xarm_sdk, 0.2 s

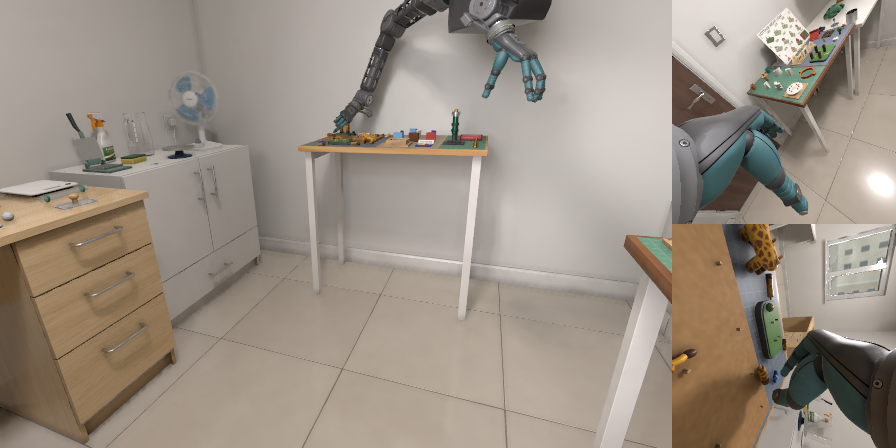R 347 -622 875, 63 -36 -69, 49 87 0, 12, tips 15 28 124, 15 66 125, 6 44 74, -10 40 66. L 272 410 1039, 7 -4 -100, 27 -96 6, 96, tips 15 12 123, 21 -106 124, 4 -106 125, -13 -107 122. Base. Camera 970 1143 1063, -30 -89 -34, -94 34 -3
right.set_servo_cartesian([347.0, -621.7, 875.1, -179.8, 46.1, 150.5])
right.set_gripper_position(108)
right.move_thumb(14.7, 27.6, 124.2)
right.move_index(15.1, 65.9, 125.2)
right.move_middle(6.1, 43.8, 74.4)
right.move_ring(-10.1, 40.3, 66.0)
left.set_servo_cartesian([271.7, 409.6, 1038.9, 176.7, -3.4, 16.0])
left.set_gripper_position(850)
left.move_thumb(15.0, 12.0, 123.1)
left.move_index(21.1, -105.6, 124.2)
left.move_middle(4.0, -106.2, 125.3)
left.move_ring(-12.6, -106.9, 121.5)
base.move(0.0, 0.0, 0.0)

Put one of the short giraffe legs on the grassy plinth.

right.set_servo_cartesian([346.6, -615.6, 862.9, -180.1, 46.3, 146.8])
right.set_gripper_position(111)
right.move_thumb(14.6, 27.6, 124.3)
right.move_index(14.7, 66.4, 125.3)
right.move_middle(6.0, 43.4, 74.5)
right.move_ring(-10.1, 40.3, 66.3)
left.set_servo_cartesian([271.8, 409.4, 1038.9, 176.6, -3.4, 16.0])
base.move(0.0, 0.1, 0.0)
